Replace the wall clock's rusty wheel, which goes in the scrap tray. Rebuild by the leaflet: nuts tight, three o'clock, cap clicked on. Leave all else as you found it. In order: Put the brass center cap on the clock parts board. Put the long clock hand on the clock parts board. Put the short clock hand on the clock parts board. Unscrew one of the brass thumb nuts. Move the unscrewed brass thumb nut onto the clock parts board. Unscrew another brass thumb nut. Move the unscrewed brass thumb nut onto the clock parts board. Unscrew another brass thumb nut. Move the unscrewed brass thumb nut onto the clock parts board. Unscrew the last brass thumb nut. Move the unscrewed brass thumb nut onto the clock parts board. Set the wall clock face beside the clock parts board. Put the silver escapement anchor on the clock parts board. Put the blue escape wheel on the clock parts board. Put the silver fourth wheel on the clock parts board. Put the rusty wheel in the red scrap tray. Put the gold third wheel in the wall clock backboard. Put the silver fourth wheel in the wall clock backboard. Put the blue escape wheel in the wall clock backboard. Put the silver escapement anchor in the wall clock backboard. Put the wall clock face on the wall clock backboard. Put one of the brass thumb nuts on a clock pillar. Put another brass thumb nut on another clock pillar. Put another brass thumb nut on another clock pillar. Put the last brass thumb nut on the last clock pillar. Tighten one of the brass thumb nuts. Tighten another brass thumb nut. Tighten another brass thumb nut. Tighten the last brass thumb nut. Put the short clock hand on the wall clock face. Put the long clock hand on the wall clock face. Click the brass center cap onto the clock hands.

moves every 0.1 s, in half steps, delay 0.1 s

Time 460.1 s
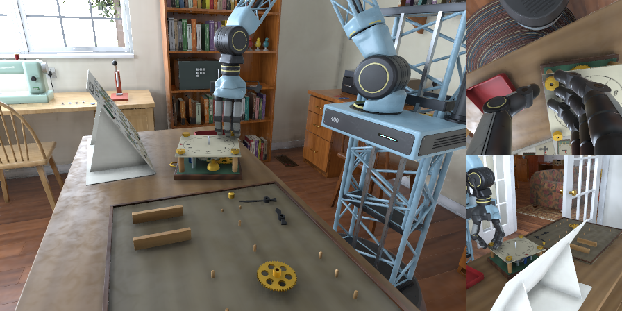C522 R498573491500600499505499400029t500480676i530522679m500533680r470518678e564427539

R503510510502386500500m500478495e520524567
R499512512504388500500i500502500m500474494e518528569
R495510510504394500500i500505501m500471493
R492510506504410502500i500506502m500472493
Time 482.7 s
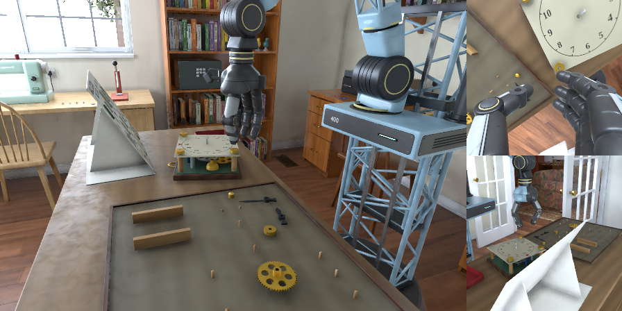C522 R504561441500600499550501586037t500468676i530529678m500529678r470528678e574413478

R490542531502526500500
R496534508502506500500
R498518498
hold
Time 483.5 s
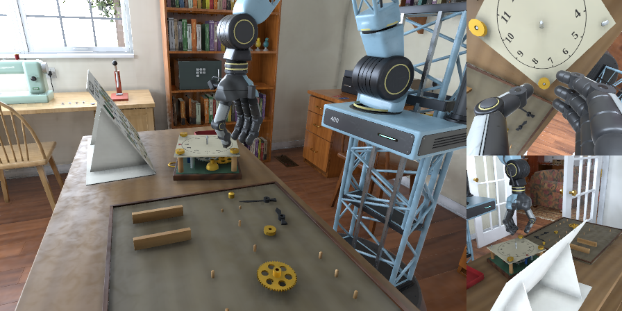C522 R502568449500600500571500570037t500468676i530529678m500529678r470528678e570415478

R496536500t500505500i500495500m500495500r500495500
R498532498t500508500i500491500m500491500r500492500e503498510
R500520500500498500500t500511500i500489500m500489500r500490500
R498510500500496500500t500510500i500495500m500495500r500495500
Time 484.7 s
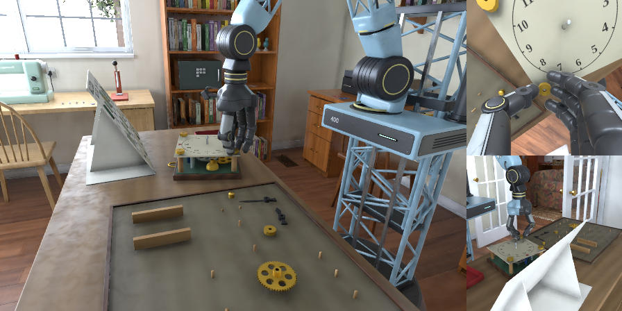C522 R502574449500600500541500591019t500479675i530512676m500521679r470512675e564417479

R498504500498400500500i500499500m500487496
R498504502498398500500e516490541
R498504502500396500500m500486496
R498504502500396500500i500499500r500499500
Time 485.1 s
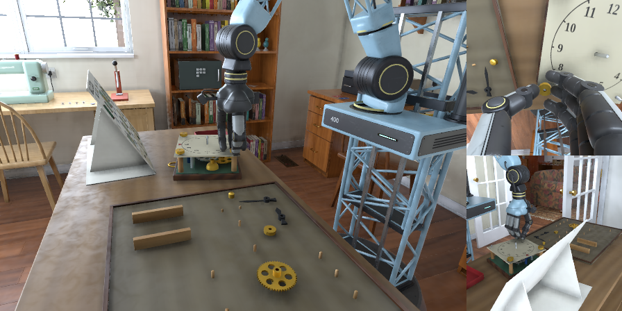C522 R502574449500600500473500596018t500480675i530510675m500522679r470510675e562418484

R498504500500396500500e514492539
R496504502500398500500
R496504502500398500500
R496506500500398498500
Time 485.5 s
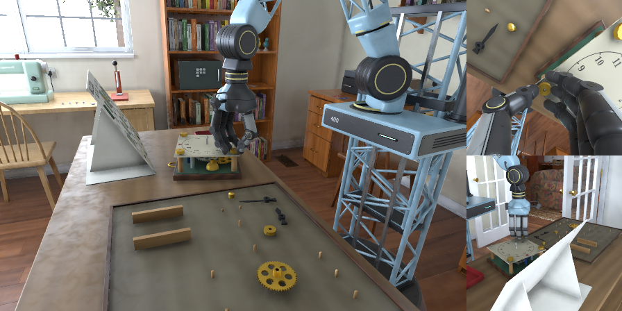C522 R502573449499600500412499547018t500479675i530510675m500521679r470510675e559419492

R496506500500398498500e510496545
R496504500500396500500
R496504500500394500500
R496506500500392500500
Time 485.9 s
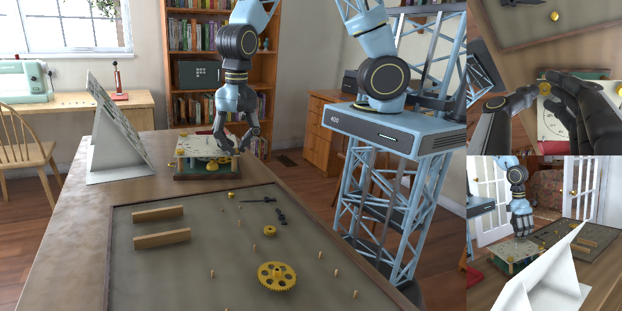C522 R502573449499600500403500476018t500480675i530510675m500522679r470509675e556421500

R494506500500392498500e505502552
R494504500498394500500
R494506498498394500500t500513495m500485495
R496506498500392500500e501508558
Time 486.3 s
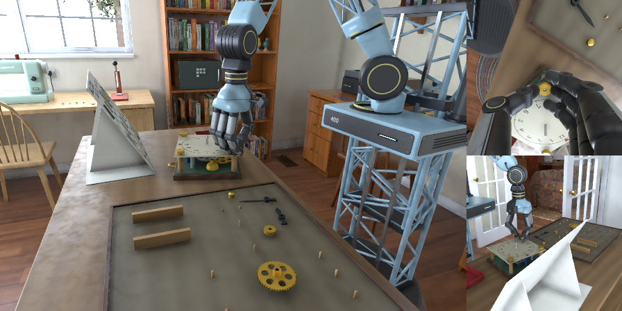C522 R502574450500600500445500417018t500480675i530510675m500522679r470509675e552424509

R496506498500392500500
R496506498500394500500
R496506498500394500500e497520562
R496506496500392500500
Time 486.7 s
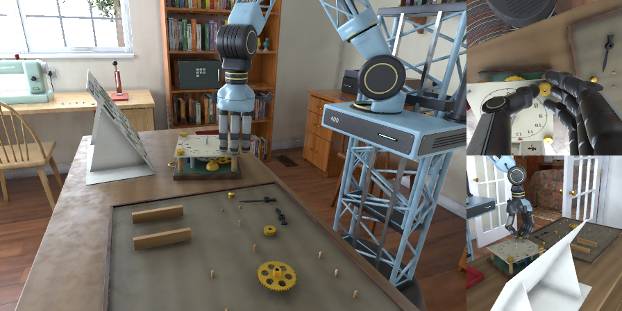C522 R502574450499600500507500400018t500480675i530510675m500522679r470509675e548428518

R496506498500392498500
R498506496500392500500e492530566
R498506496500394500500
R498506498500396500500
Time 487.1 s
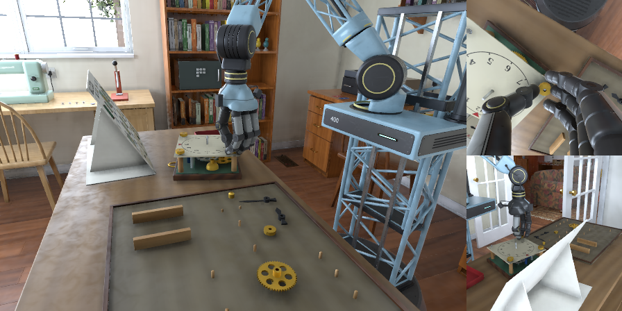C522 R502574450500600500573501432018t500480675i530510675m500521679r470509675e542437530

R498506496500400498500t500510497m500488496e493538560
R498506496500414498500t500503499m500496499
R500506498500432500500t500499500m500501500
R500506498500460500500i500501500r500501500
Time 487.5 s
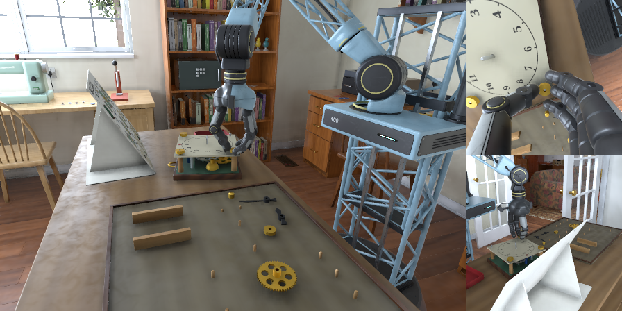C522 R502574450500600500599500490020t500479675i530510675m500522679r470509675e536447539

R500506498t500499500i500502500m500501500r500502500
hold
Rt500498500i500504500m500503500r500504500
Rt500493500i500510501m500505499r500511501
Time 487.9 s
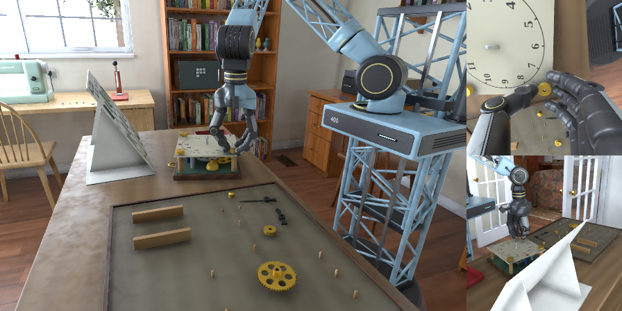C522 R502574450500600500600500502023t500477676i530511675m500524679r470511675e535449541

Rt500488500i500515502m500506499r500515502
Rt500489500i500514502r500514502
Rt500495500r500509502
Ri500505501
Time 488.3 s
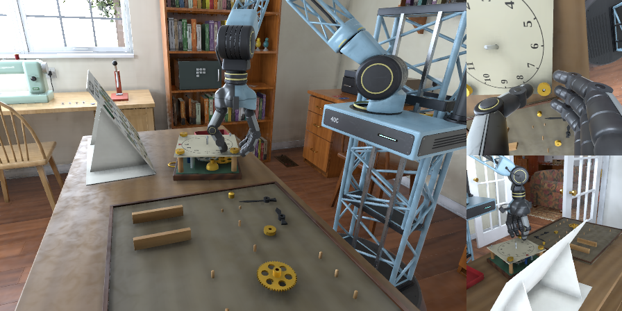C522 R502574450500600500600500501039t500467676i530525677m500529678r470525677e535449541

R496500500500510500500t500503500
R496498498500528500500m500499499r500501500e532470502
R498496498500556500500t500502500m500499500r500501500
R498498498500582500500
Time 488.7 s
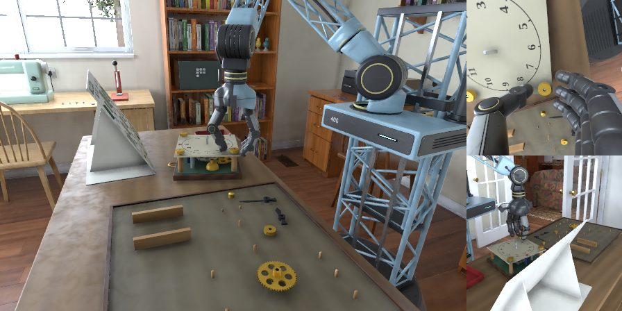C522 R502573450500600500599500489037t500468676i530528678m500529678r470528678e536448541

R498498498500598500500e554432463
R498500498500602500500
R498502500500604500500
R498502500500606500500
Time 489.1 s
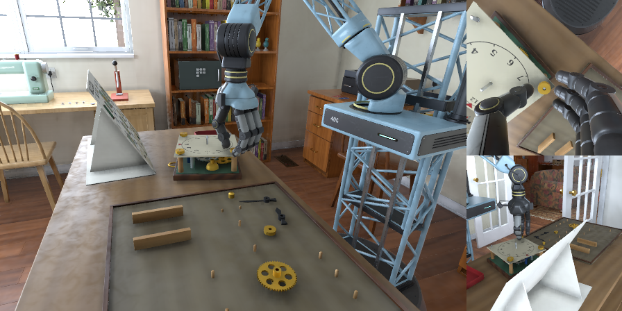C522 R502573450500600500570500429037t500469676i530528678m500529678r470529678e541438532

R498502498500606500500e557442451
R496502500500608500500
R496504500500608500500
R498502498500608500500
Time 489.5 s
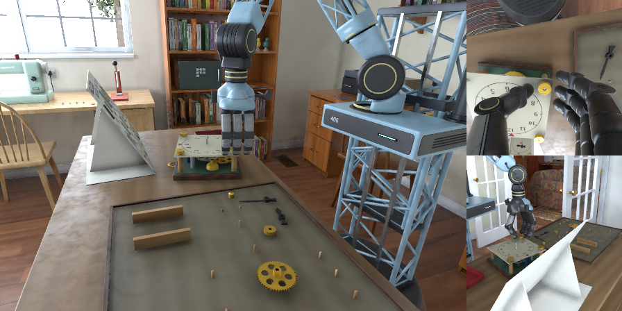C522 R502573450500600500503500400037t500469676i530528678m500529678r470529678e547430520

R498502498500608500500e555458453
R498502498500608500500
R496504498500608500500
R496502498500608500500
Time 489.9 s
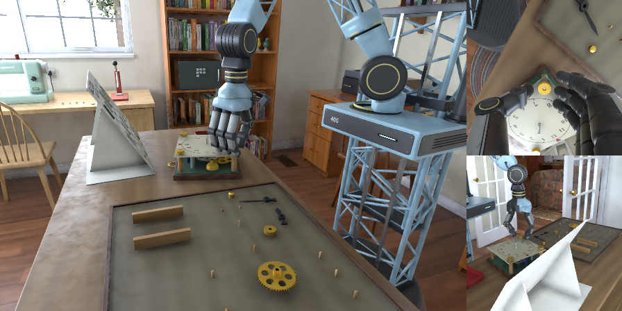C522 R502573450500600500433500426037t500469676i530528678m500529678r470529678e553424509

R498502498500606500500
R498502500500604500500e548470467
R498502500500604500500
R496502500500604500500
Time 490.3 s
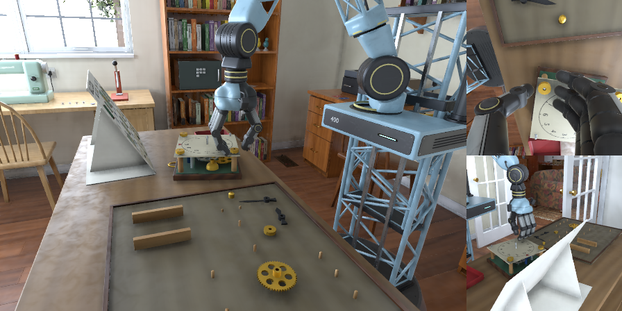C522 R502573450500600500400500500037t500469676i530528678m500529678r470529678e557420498

R498504498500602500500
R498504498500602500500e544478472
R498502500500602500500
R496502500500602500500
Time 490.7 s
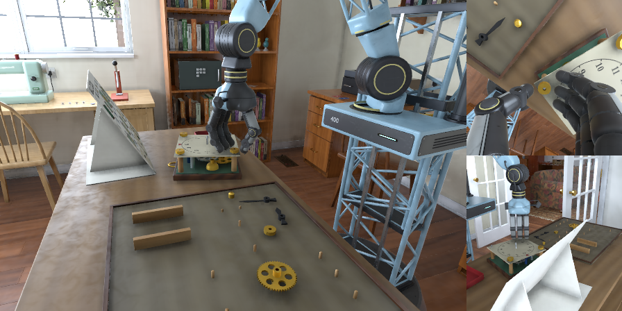C522 R502573449500600500420500559037t500469676i530528678m500529678r470529678e560419492

R498502498502600500500
R498504498502598500500e537482478
R498502498500598500500
R496504500500600500500
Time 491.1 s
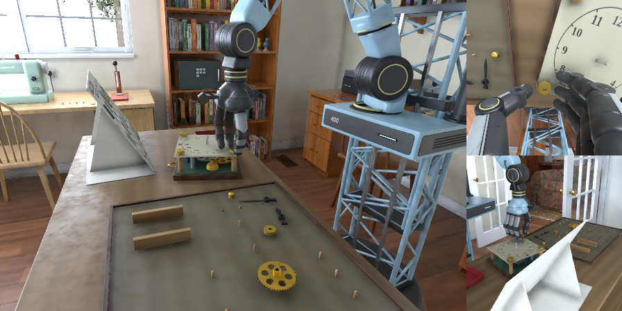C522 R502572450500600500486500599037t500469676i530528678m500529678r470529678e563417485

R498504498500600500500
R498506498502598500500t500501500i500498500m500498500r500498500
R498508500502590500500t500505500i500495500m500494500r500495500e531488486
R496508500500580500500t500508500i500492500r500492500
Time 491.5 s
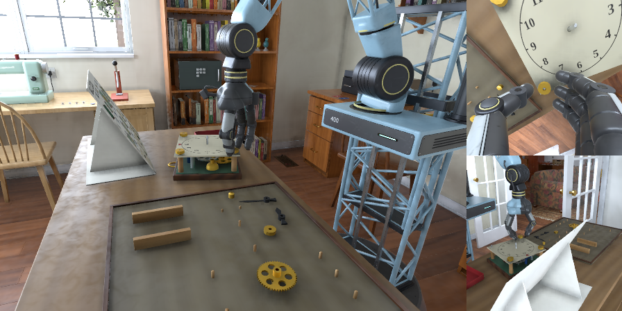C522 R502573449500600500545500589035t500469676i530528678m500528678r470528678e564417481

R498508500500560500500t500510500i500495500m500494500r500495500
R498506498500540500500t500505500i500495500m500494500r500495500
R498506498502520500500t500505500i500496500m500495500r500496500
Rt500501499i500499500m500498499r500499500
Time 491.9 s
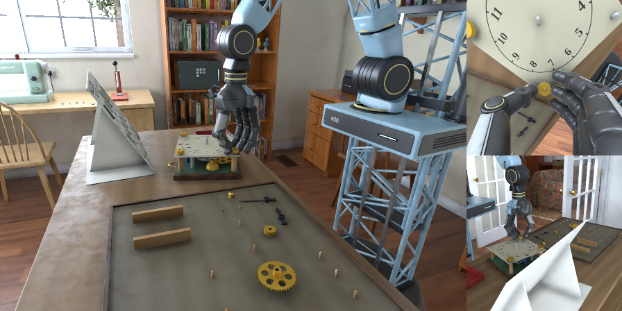C522 R502574449500600500575500566023t500477676i530521678m500523679r470521678e565417478

R498504500500500500500t500504498i500499499m500497498r500499499
Rt500507497i500498499m500495498r500498499
hold
R498504498500496500500
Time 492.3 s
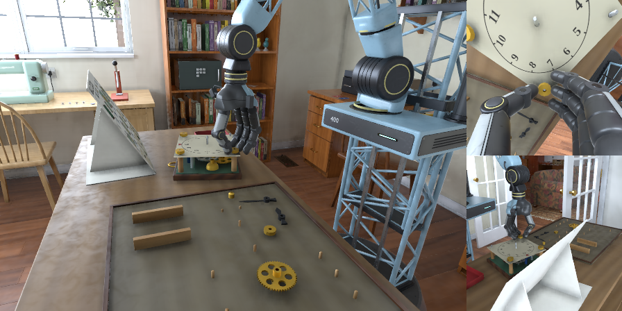C522 R502574449500600500576501565021t500477675i530519677m500522678r470519677e565417477

R498502500500490500500
R498502500500478500500m500494499
R498504500500460498500i500499500r500499500
R498504500500438498500m500494498
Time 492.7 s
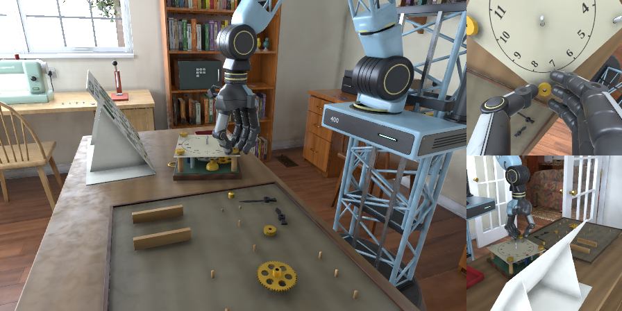C522 R502574449499600500569501573021t500478675i530518677m500523678r470518677e565417478

R498504500500416500500m500494498
R498504500500404500500e518488537
R498502500500398500500
R498504500500398500500
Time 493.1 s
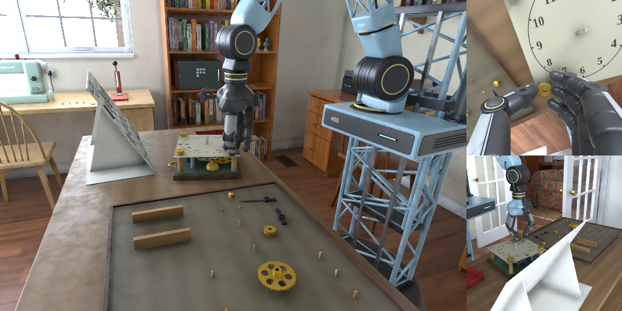C522 R502574449500600500508500600021t500478675i530517677m500522678r470517677e562418483

R498504500500398500500
R498504500500400500500e516490539
R498504500498400500500
R498504502498398498500
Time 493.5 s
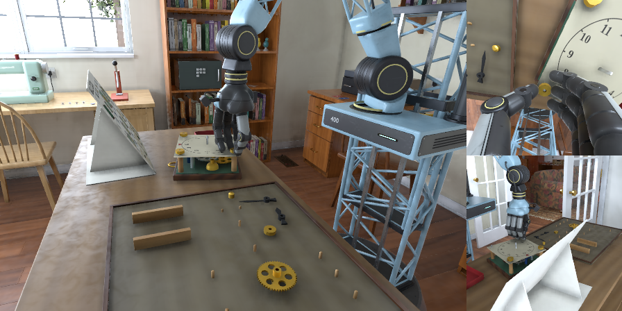C522 R502574449499600500448499586021t500478675i530517677m500522678r470517677e561418487

R498504500500398498500
R496504500500398500500
R496504500500396500500e514494543
R496504500500394500500
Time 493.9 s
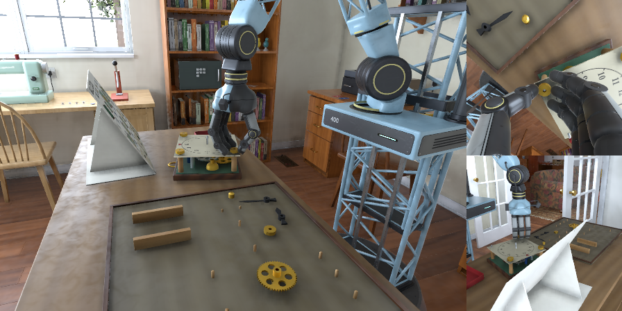C522 R502574449500600500405500530021t500478675i530517677m500522678r470517677e558419494

R496504500500394500500
R496504500500394500500e509498547
R496504500500396500500
R496504500500396498500
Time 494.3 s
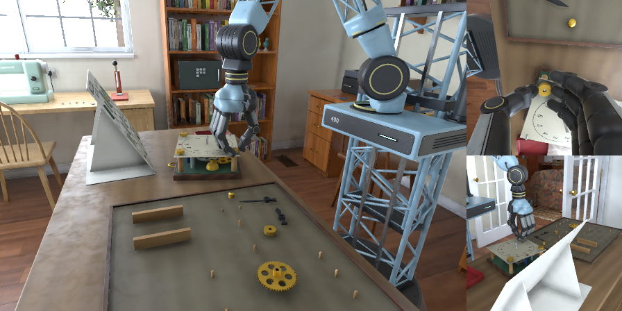C522 R502574449499600501409500458021t500478675i530517677m500522678r470517677e555422502

R496504500500394498500
R496504498500394500500e503508558
R496504498498394500500t500506499
R496504498498392500500
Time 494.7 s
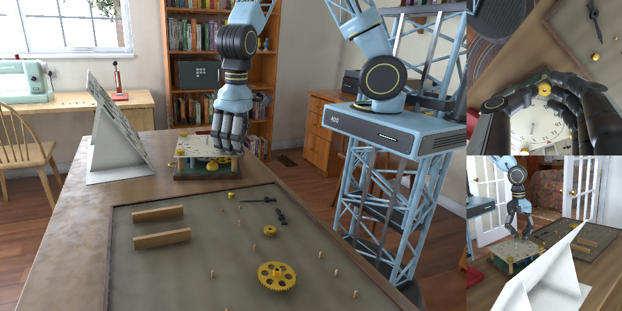C522 R502574450499600501461500408021t500478675i530517677m500522678r470517677e551425511

R496504498500390498500m500494498
R496504498500392500500e496522564
R496506498500394500500t500506498i500499500m500493498r500499500
R498506498500394500500
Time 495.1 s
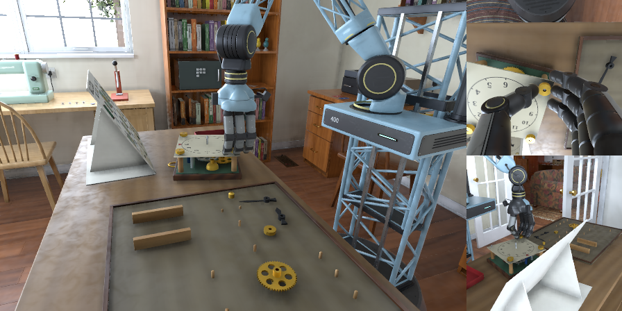C522 R502574450500600500536500407020t500478675i530517677m500522678r470517677e545432523

R498506496500394500500t500506498e492532564
R498504496500396498500
R498504498500398498500
R498506496500408500500t500503499m500496499e495534556
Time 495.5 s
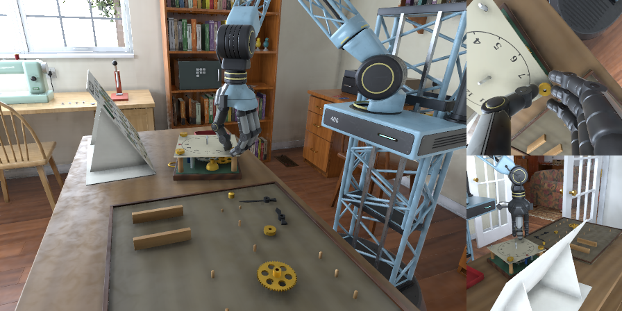C522 R502574450500600500589500455020t500478675i530516677m500522678r470516677e539442535

R500504498498424500500t500499500m500499500
R500504498500448500500i500501500m500501500r500501500
R498506498500474500500t500499500
Rt500499500i500502500m500501500r500502500
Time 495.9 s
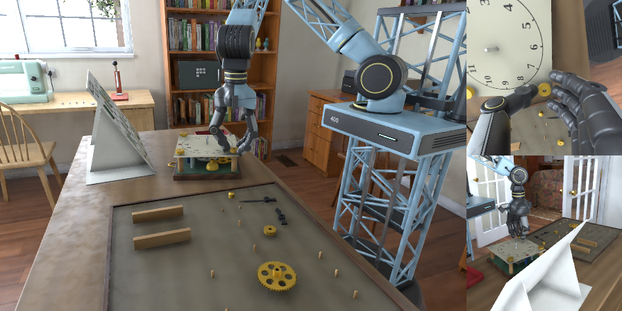C522 R502574450499600500600501501022t500477676i530516677m500523679r470517677e535450542

Rt500499500i500502500m500502500r500502500
Rt500495500i500506500m500505500r500506500
Rt500491500i500510501m500507500r500510501
Rt500493500i500510501m500505500r500509501
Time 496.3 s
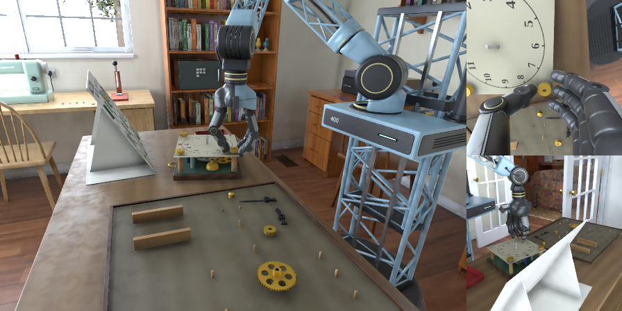C522 R502574449500600500600500502028t500474676i530520677m500526679r470520677e534450543

Rt500496500m500502500
Rr500503500
R498500498500510500500r500502500
R498498498500530500500
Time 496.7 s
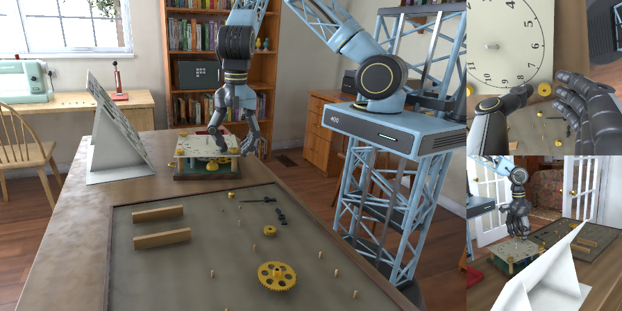C522 R502574450500600500600500501037t500469676i530528678m500530679r470528678e534450543

R498496498500556498500
R498498500500580498500e548442473
R498500500500596500500
R498500498500604500500e557432457
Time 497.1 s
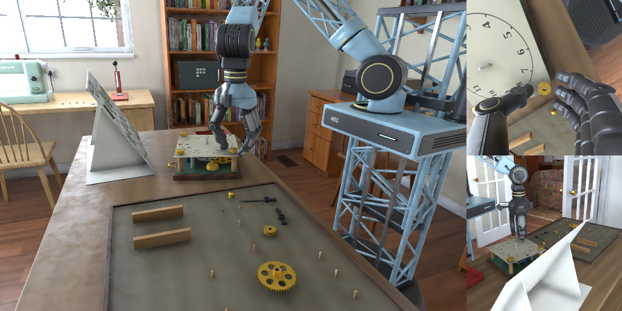C522 R502573450500600500591500459037t500469676i530528678m500530679r470529678e538444538

R498500498500604500500
R496502500500606498500
R498502500500608500500e557440449
R498502498500608500500
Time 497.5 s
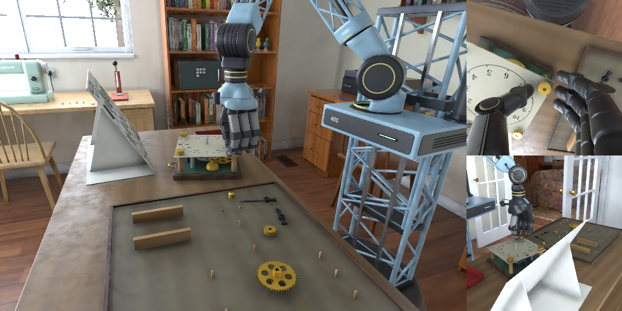C522 R502573450500600500540500408037t500469676i530528678m500530679r470529678e544434527

R498504500500608500500
R496504498500608500500
R498502498500608500500e555456449
R498502498500608500500
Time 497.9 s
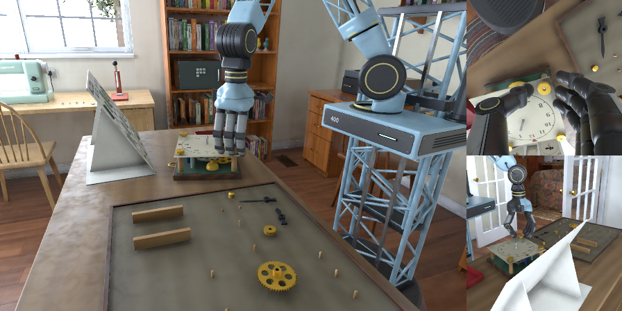C522 R502573449500600500465500406037t500469676i530528678m500530679r470529678e550427515

R498502500500608500500
R496502498500608500500
R496502498500606500500e548470461
R496502500500604500500
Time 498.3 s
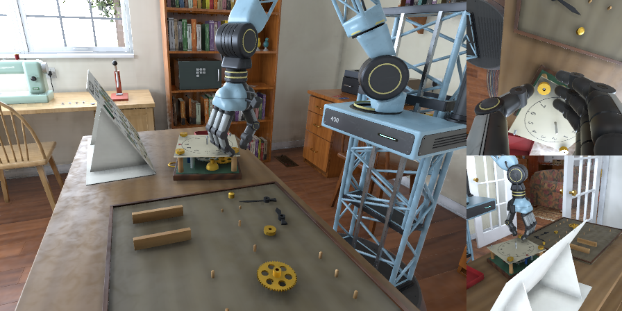C522 R502573449500600500407500464037t500469676i530528678m500530679r470529678e555421502

R498502500500604500500
R498502498500604500500
R498504498500602500500e544476470
R498504498500602500500
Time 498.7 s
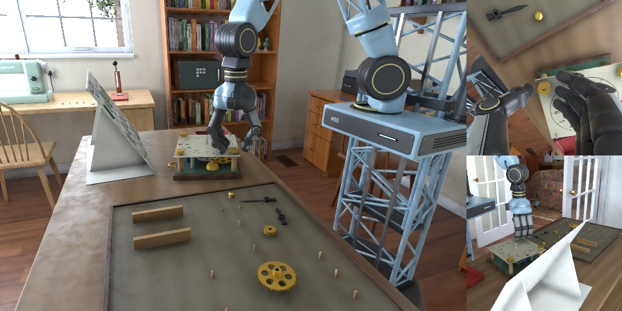C522 R502573450500600500404500527037t500469676i530528678m500530679r470529678e558419496

R498502498500602500500
R498502498500602500500
R496502500500600500500
R498502500500600500500e539482480
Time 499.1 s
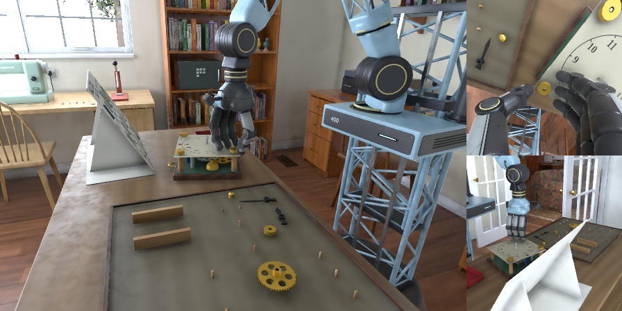C522 R502573449500600500446500584037t500469676i530528678m500530679r470529678e561418489

R498502498500598500500
R498504498502598500500
R498506498502598500500
R498506498500598500500t500501500i500498500m500497499r500499500
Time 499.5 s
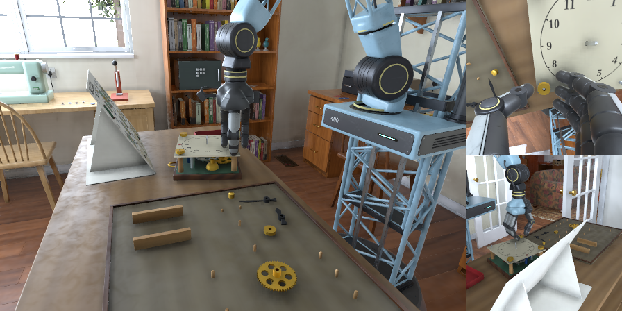C522 R502572449500600500512500599037t500469676i530528678m500530679r470529678e563417484

R498508500500592500500t500505500i500495500m500494499r500495500e531488490
R496508500500582500500t500508500i500492500m500490500r500492500
R498508500500560500500t500510500i500495500m500495500r500490500
R498506498500540500500t500505500i500495500m500495500r500495500
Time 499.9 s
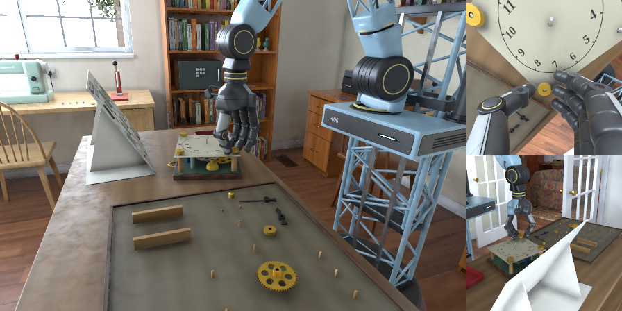C522 R501573449500600500567501574026t500474676i530523678m500523678r470524678e564417479

R498504500500520500500t500504500i500496500m500500499r500496500
Rt500501499i500499500m500497499r500501500
Rt500504498i500499499m500495498r500499499
Rt500506498i500499499m500494499r500499499
Rt500506498
